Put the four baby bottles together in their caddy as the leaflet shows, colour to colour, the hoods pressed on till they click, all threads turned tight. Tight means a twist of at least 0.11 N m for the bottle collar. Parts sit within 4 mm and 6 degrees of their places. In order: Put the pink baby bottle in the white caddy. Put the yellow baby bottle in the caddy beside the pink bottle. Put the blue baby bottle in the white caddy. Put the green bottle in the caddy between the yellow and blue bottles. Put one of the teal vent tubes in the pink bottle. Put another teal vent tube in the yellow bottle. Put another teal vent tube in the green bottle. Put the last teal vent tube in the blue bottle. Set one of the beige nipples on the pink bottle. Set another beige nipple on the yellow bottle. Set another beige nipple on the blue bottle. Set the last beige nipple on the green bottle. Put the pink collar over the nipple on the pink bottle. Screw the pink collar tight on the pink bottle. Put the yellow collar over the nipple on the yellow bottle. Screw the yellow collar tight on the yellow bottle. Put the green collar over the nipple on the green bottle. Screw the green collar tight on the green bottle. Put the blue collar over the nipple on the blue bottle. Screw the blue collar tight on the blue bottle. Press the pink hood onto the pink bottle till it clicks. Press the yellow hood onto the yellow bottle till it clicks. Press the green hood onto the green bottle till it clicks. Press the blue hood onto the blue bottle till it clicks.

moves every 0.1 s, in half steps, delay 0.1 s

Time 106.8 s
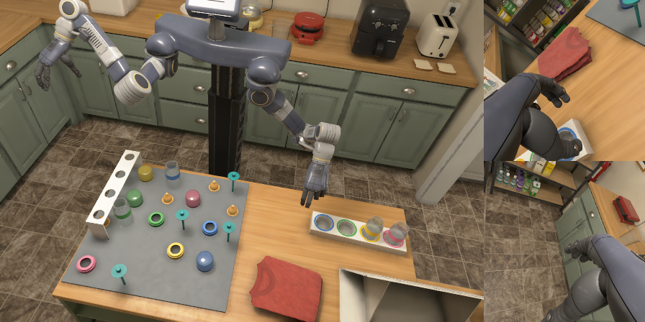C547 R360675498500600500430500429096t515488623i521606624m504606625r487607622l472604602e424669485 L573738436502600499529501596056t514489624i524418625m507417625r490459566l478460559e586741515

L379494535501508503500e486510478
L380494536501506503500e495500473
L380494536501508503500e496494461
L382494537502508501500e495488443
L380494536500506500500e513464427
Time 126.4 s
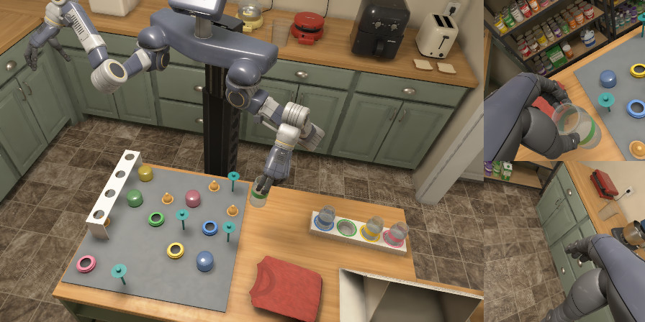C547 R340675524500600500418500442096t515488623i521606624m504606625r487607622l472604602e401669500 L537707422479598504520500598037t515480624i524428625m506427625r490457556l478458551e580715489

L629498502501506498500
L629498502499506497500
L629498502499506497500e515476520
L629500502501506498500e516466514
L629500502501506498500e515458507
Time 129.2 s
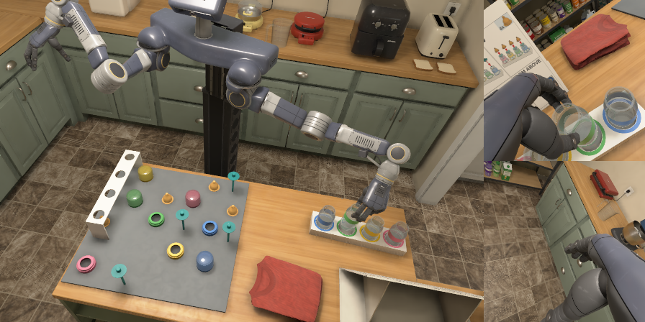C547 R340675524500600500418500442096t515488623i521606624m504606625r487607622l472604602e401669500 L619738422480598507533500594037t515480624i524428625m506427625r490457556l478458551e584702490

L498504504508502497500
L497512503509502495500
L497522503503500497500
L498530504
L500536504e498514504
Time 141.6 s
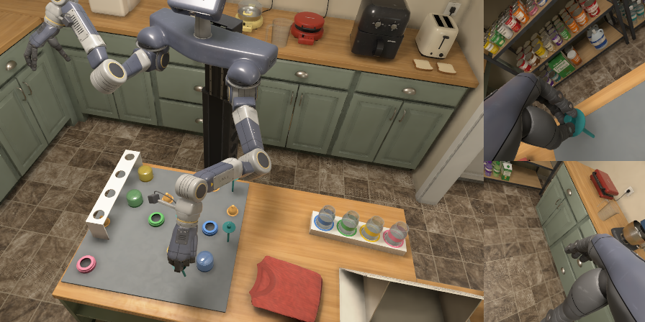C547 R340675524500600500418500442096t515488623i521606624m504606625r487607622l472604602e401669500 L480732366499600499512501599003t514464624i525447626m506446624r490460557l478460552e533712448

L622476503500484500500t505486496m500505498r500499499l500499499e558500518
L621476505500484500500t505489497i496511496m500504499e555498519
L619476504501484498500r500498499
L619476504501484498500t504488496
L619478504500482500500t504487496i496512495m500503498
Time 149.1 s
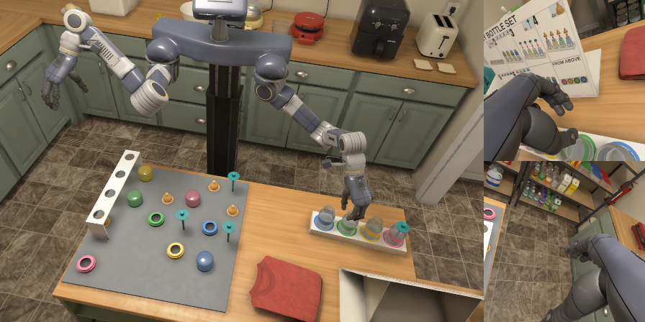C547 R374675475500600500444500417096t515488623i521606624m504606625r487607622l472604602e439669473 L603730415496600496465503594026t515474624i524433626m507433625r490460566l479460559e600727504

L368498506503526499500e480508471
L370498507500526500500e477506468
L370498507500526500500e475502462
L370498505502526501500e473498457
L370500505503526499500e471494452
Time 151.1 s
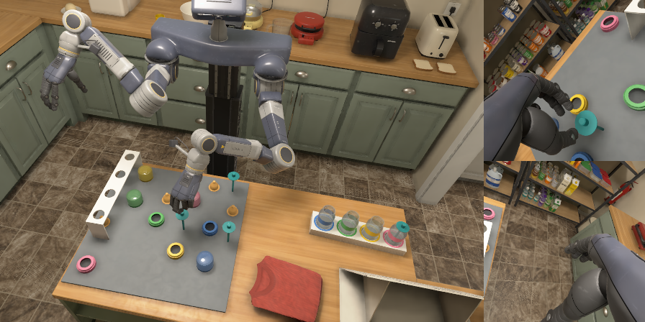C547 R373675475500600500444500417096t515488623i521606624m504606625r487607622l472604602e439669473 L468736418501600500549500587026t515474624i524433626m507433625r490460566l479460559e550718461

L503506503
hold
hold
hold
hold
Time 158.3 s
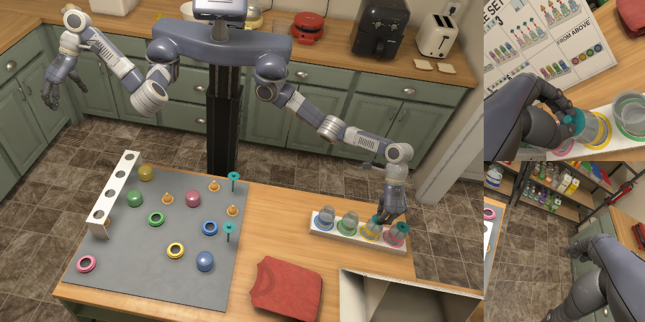C547 R374675475500600500444500417096t515488623i521606624m504606625r487607622l472604602e439669473 L639741418499600501500499600005t514465624i525446625m507445625r490457556l478458551e605718504

Lt503487496m499504498
Lt504485496i497509497m499505498
Lt504484495i496510496m499506497
Lt503487496i497508497m500505498
L499502502t501496499i500503499m500501499
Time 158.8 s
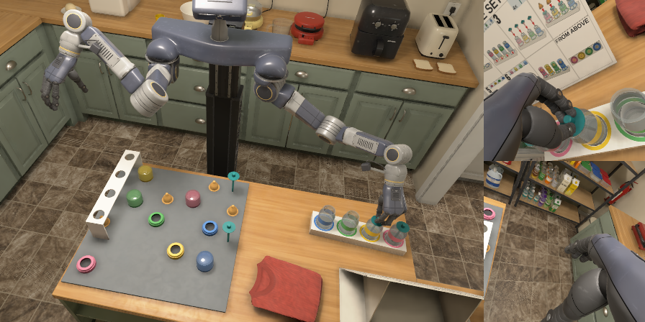C547 R374675475500600500444500417096t515488623i521606624m504606625r487607622l472604602e439669473 L639742418499600500500500600005t514465625i524446626m506445625r490457556l478458551e605719504

L499500502t500501500i501500500m500499500
Lt500502500i501498500m500498500
Lt500503500i500496500m500496500
Lt500504500i500495500m500495500
Lt501508499i500489499m500492500r500502503l500502504
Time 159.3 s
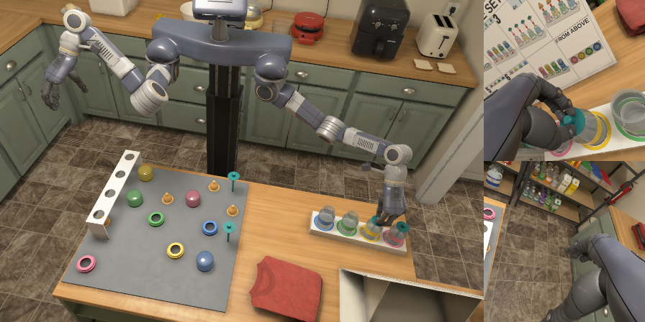C547 R374675475500600500444500417096t515488623i521606624m504606625r487607622l472604602e439669473 L639742418499600500500500600012t514468625i525443625m506441625r490457556l478458551e605719504

Li500489499r500501503l500501503
Lt501507500i499490500r500502506l501502505
Lt501501500r500501504l501500503
L497490503500502500500t500499501i499496501m500497501l500500503
L494474504t500498500i499497500m500497501r500500502l500500502
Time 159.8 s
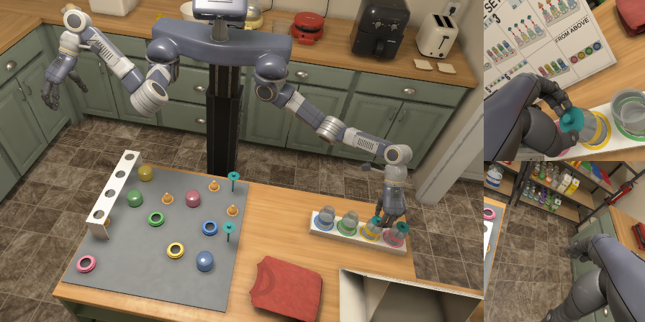C547 R374675475500600500444500417096t515488623i521606624m504606625r487607622l472604602e439669473 L639742418499600501500499600028t515475624i524431625m506435625r490459562l478460556e605719504

L480460511498506499500i500501500r500500502
L449460521498512499500t500499500i500504500m501500500r500500502l501500501
L417470533500520500500m500501500r500500502l501500501
L393480541500526500500e492534527
L383488545499530502500l500501501e489538530
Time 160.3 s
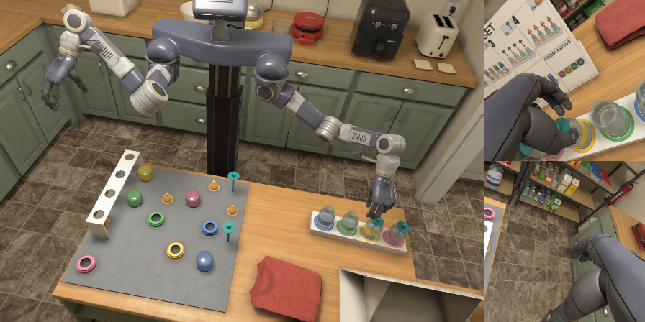C547 R374675475500600500444500417096t515488623i521606624m504606625r487607622l472604602e439669473 L626734422500600500512500599026t515473624i523432625m506433625r490459565l479460559e604721507

L377494547501532503500
L376496547502534501500
L376498547502534501500
L376500547501536503500e481530509
L376500549501538503500e483524508
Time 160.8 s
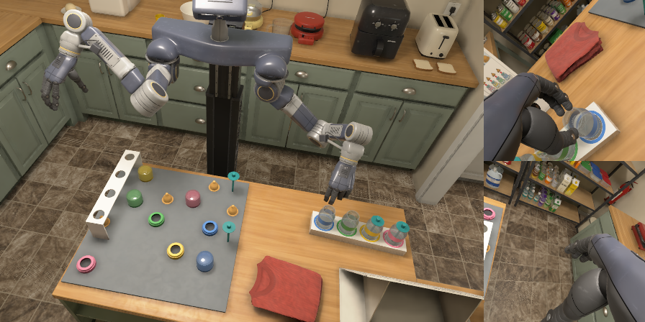C547 R374675475500600500444500417096t515488623i521606624m504606625r487607622l472604602e439669473 L592733435500600500541500591026t515474624i523433625m506433625r490459566l478461560e599732513

L376498549500536500500e495510511
L376498547500536500500e498504505
L377498547501538503500e504494502
L376500547501538503500e504494491
L377500547501536503500e494500475
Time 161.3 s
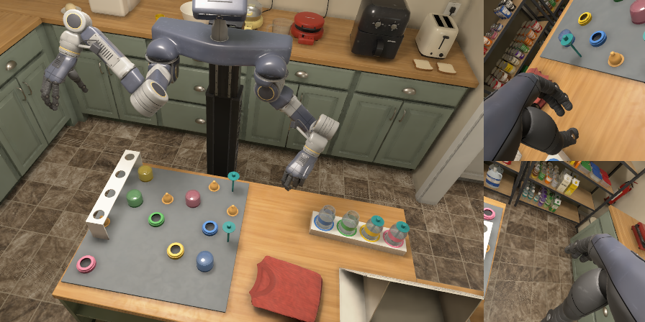C547 R374675475500600500444500417096t515488623i521606624m504606625r487607622l472604602e439669473 L559733447500600500570500571026t515474624i523433625m506433625r490459566l478461560e598735516

L377498547501534503500e484504462
L377500547500532500500e480502451
L377504547500532500500e477500444
L385506544499530502500e474498442
L399510540499524502500e471500447
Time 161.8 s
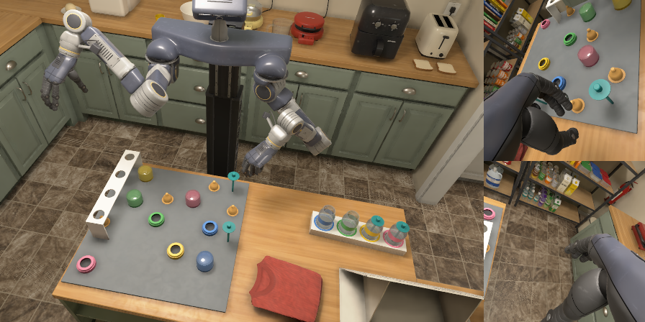C547 R374675475500600500444500417096t515488623i521606624m504606625r487607622l472604602e439669473 L525734459501600500589500546026t515474624i523433625m506433625r490459566l478461560e594735505

L422516531499518502500e473504463
L454522519501510503500
L481520509501504503500
L496510505
hold
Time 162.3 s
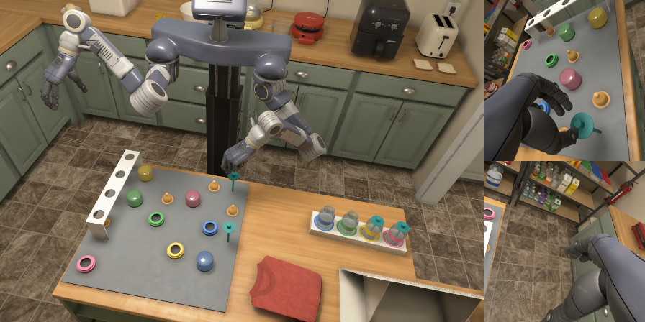C547 R374675475500600500444500417096t515488623i521606624m504606625r487607622l472604602e439669473 L511739465500600500594500535026t515474624i523433625m506433625r490459566l478461560e588737497

hold
hold
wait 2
L504500502
hold
hold
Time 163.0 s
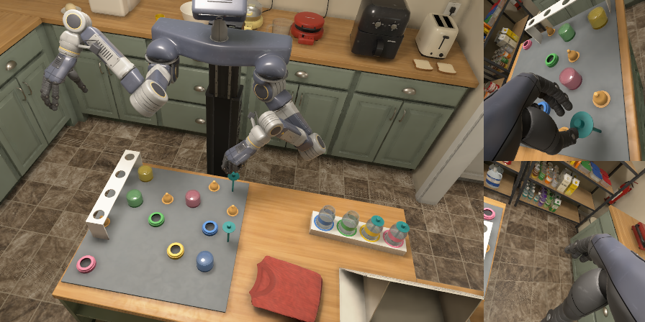C547 R374675475500600500444500417096t515488623i521606624m504606625r487607622l472604602e439669473 L511739464499600500594501535026t515474624i523433625m506433625r490459566l478461560e589737498

hold
L498518504498502499500
L498534504t500496500i500503500m500505500
L500536504t500495500i500504500
L501528503t500495500i500504500m500506500
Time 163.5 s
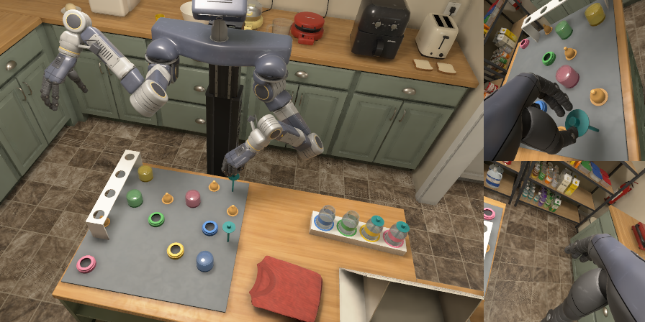C547 R374675475500600500444500417096t515488623i521606624m504606625r487607622l472604602e439669473 L511744465500600499594501535021t515471624i523434625m506436626r490459566l478461560e588740502

L501516503t500496500i500504500m500506500
Lt500496500i500504500m500506500
Lt500496500i500505500m500505500
Lt499500500i500505500m500506500
Li500505500m500500499
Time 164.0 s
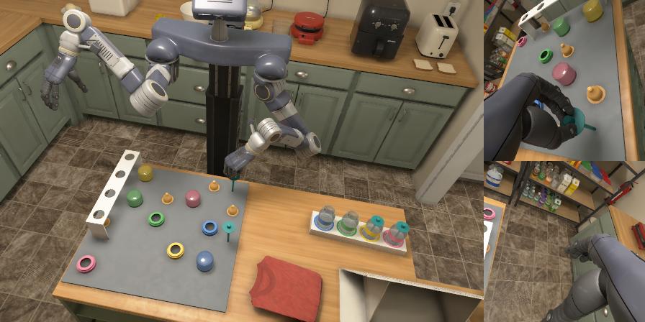C547 R374675475500600500444500417096t515488623i521606624m504606625r487607622l472604602e439669473 L511747465500600499594501535009t516467625i523441625m506444626r490459566l478461560e586743506

Li500505500m500499499
L502496501i500505500
L502478501500498500500t500495498i500501499m500502499
L504454500500494500500t502488497i499503498m500505498r500500498l501499498
L520436494500490500500t502488497i499503498m500505498r500500497
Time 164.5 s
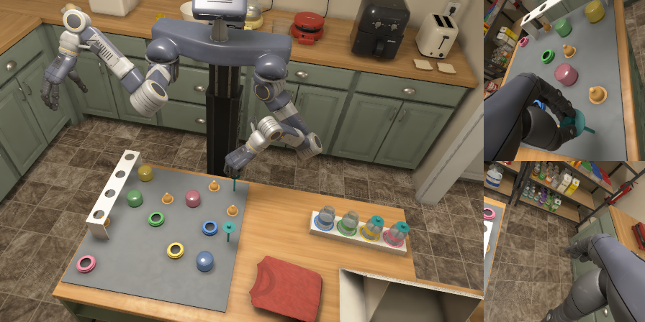C547 R374675475500600500444500417096t515488623i521606624m504606625r487607622l472604602e439669473 L512743465500600499593501536008t514467624i524445626m506444625r490459566l478461559e587742504

L542426486500486500500t502488497i499506498m500505498r500500497l501499497
L566430475500482500500t502487496i498507497m499506497r500500497e539450487
L587442467500478500500t502486496i498508497m499507497r500500497l500500498e545452512
L605456462503476499500t502484495i498509497m499508497r500500497l500500498e555452538
L614466457502474501500l500500498e546462548
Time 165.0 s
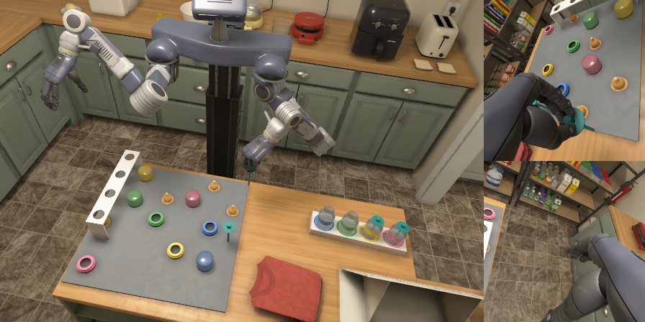C547 R374675475500600500444500417096t515488623i521606624m504606625r487607622l472604602e439669473 L532725457500600500585500553005t515465624i524445625m506446625r490459560l479460555e599727502

L617476455500472500500t502484494i498510496r500499497l500499498e531480543
L617482455499472497500l500499498e522486534
L617482455499472497500e519482526
L617482455500470500500r500499498l500499498e516480518
L617482455500470500500e517476512
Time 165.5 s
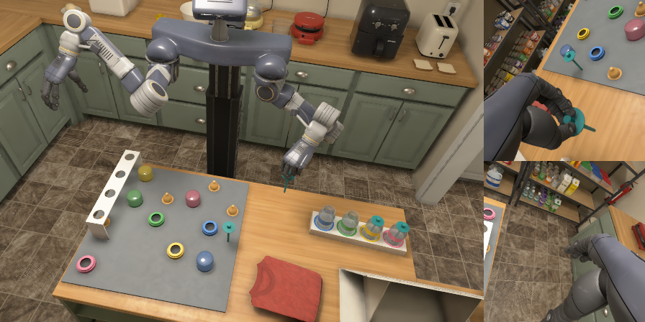C547 R374675475500600500444500417096t515488623i521606624m504606625r487607622l472604602e439669473 L562720445500600500570500572004t515465624i524445625m505446625r490459557l478459552e605723510

L617482455499472497500e516470507
L617482455499472497500e515466500
L617484456498474499500e513466495
L617484455498474499500e512462488
L613484455499476497500e509458480
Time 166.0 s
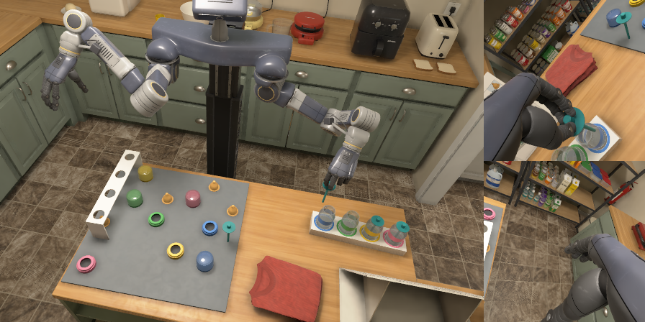C547 R374675475500600500444500417096t515488623i521606624m504606625r487607622l472604602e439669473 L595715432499600500548501588004t515465624i524445625m505446625r490458556l478458551e609715512

L600490460499480497500e505462478
L584498466499484497500e503468479
L554508478499488497500
L523514488
L506510496
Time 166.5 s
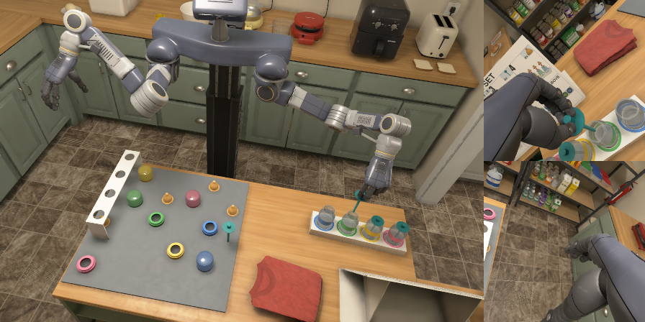C547 R374675475500600500444500417096t515488623i521606624m504606625r487607622l472604602e439669473 L618715423499600500534500594004t515465624i524445625m505446625r490458556l478458551e610706508

L499502502
hold
hold
hold
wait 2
L495496502
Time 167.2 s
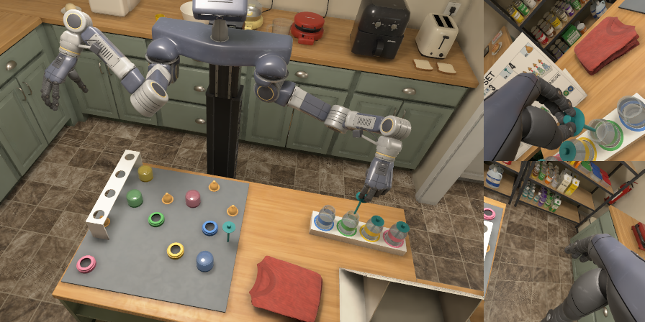C547 R374675475500600500444500417096t515488623i521606624m504606625r487607622l472604602e439669473 L618716423500600499534500594004t515465624i524445625m505446625r490458556l478458551e610707508

hold
hold
hold
L497514501
L498532499
L498548499502498501500
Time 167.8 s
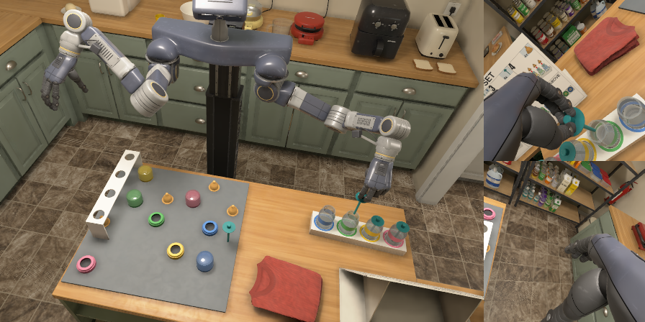C547 R374675475500600500444500417096t515488623i521606624m504606625r487607622l472604602e439669473 L618717422500600499534500594004t515465624i524445625m505446625r490458556l478458551e610708508

L500558500
L499562502499500502500
L498560504t501485495i497510496m500507496r500499500e492532514
L497558503
L497552503
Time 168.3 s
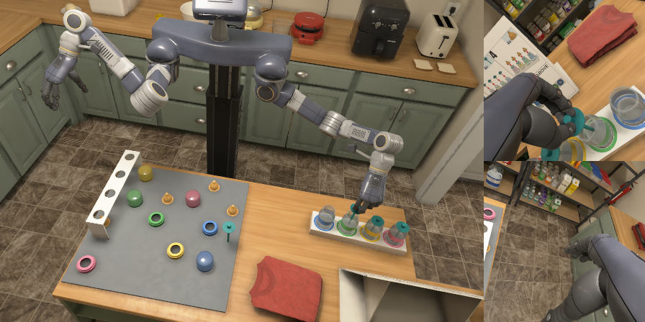C547 R374675475500600500444500417096t515488623i521606624m504606625r487607622l472604602e439669473 L618733422499600500534500594004t515465624i524445625m505446625r490458556l478458551e608717510

L498538504
L499522502
L499510502
hold
hold
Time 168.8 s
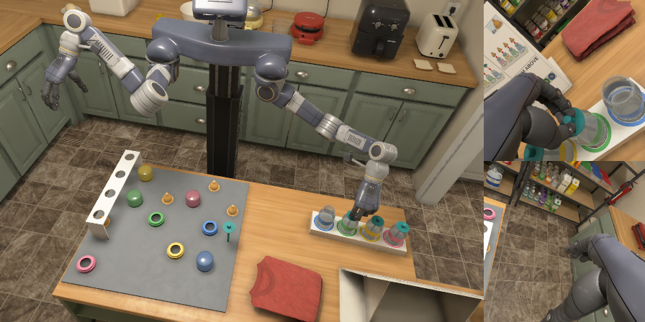C547 R374675475500600500444500417096t515488623i521606624m504606625r487607622l472604602e439669473 L618743422499600500534501594005t515465624i523445625m506446625r490457556l478458551e605722512

hold
Lt501492498i499505498m500504498
L499498502500502500500t499500500i500501500m500501500
Lt500502500i500498500m500498500
Lt500502500i500497500m500497500
L498500504t500503500i500496500m500496500
Lt500507500i500491500m500491500r500501502l500501501
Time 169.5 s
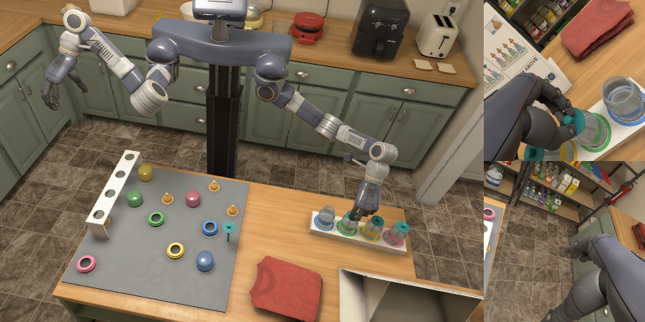C547 R374675475500600500444500417096t515488623i521606624m504606625r487607622l472604602e439669473 L618742422499600500534500594009t515467624i523443625m506444625r490457556l478458551e606722511

Lt500508500i500491500m500492500r500502504l500500503
Lt500508500i500492500r500501503l500501504
L499498502t500507500i500494500m501496501r500501506
L497482501t500502500i500495500l501502505
L491466500t500498500r500501505l501502503
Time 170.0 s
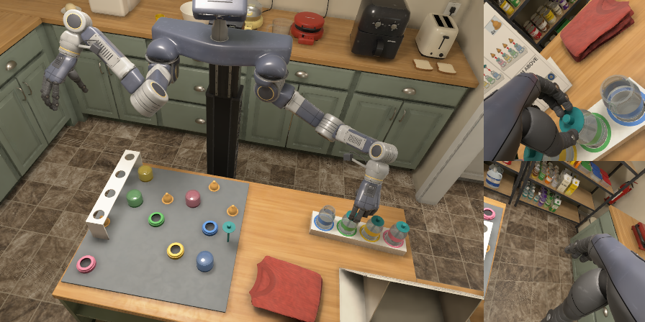C547 R374675475500600500444500417096t515488623i521606624m504606625r487607622l472604602e439669473 L618742422499600500534500594027t515476624i523433625m506435625r490459561l478459555e606722511

L468460498i500501500r500500502l501501503
L440466497500502500500t500497500i500503500r500500502
L411474493501504498500e496502489
L389484489500506500500e493506486
L381490487500506500500
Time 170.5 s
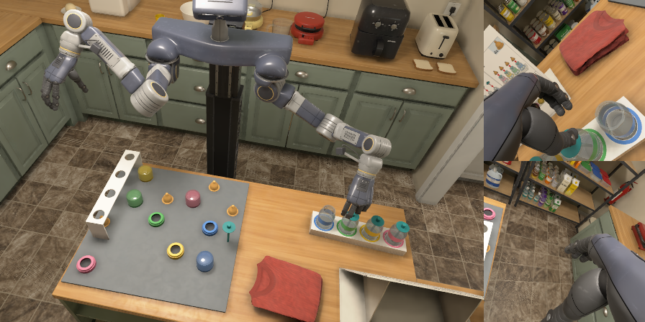C547 R374675475500600500444500417096t515488623i521606624m504606625r487607622l472604602e439669473 L606734420500600500536500593026t515474624i523432625m506433626r490460566l479461559e606721510

L381494487500504500500
L381498487500504500500
L381498487499506502500e482504463
L381498487499506502500e481498459
L383498486500506500500e476496452
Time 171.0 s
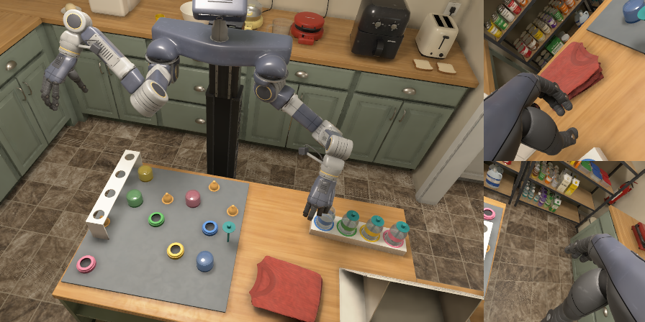C547 R374675475500600500444500417096t515488623i521606624m504606625r487607622l472604602e439669473 L573733416500600500540500591025t515473624i523433625m507433626r490460566l479461559e601724502

L382498488500506500500e471496447
L381498487498506499500e468494444
L381498487498506499500e464490440
L381498487500506500500e457488439
L382502488e450488440
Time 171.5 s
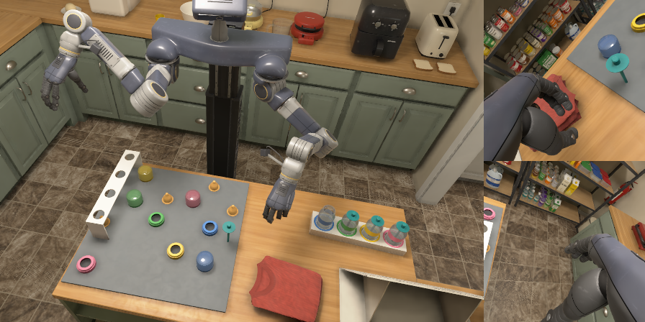C547 R374675475500600500444500417096t515488623i521606624m504606625r487607622l472604602e439669473 L540733412500600500545500589025t515473624i523433625m507433626r490460566l479461559e593722487

L387504488499504502500e447488443
L399510489497504501500e449492453
L418514491498504499500
L451518497
L478520501
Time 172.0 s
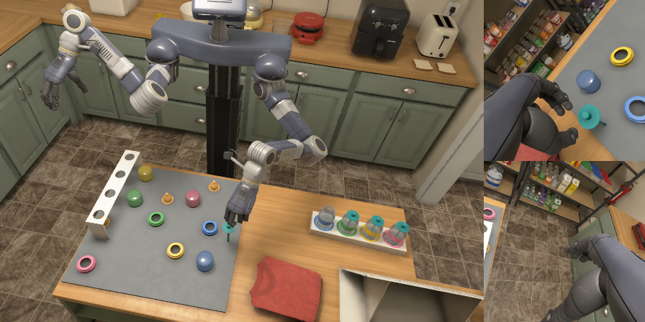C547 R374675475500600500444500417096t515488623i521606624m504606625r487607622l472604602e439669473 L511736408501600500549500587025t515473624i523433625m507433626r490460566l479461559e580719473

L495512502499500502500
L499504502
hold
hold
L501498503
